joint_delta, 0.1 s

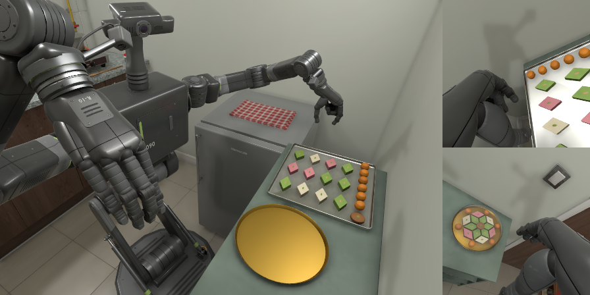R joints 121 55 -59 94 -94 113 -144, 424 -321 398, 0 0 -100, 100 0 0, 96, tips 15 -12 123, 21 106 124, 4 106 125, -13 107 122, -28 104 102. L joints 81 77 -52 105 65 -92 47, 465 461 188, 0 0 -100, -90 -44 0, 28, tips 15 -17 124, 15 -76 125, 6 -44 75, -10 -40 66, -22 -39 60. Torso joints 277. Base. Camera 690 -455 655, -50 65 -57, 78 62 2

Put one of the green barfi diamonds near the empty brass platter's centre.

R500500500501500500500500 L500501500501500501501501t500500500i500500500m500500500r500500500l500500500 B526495484
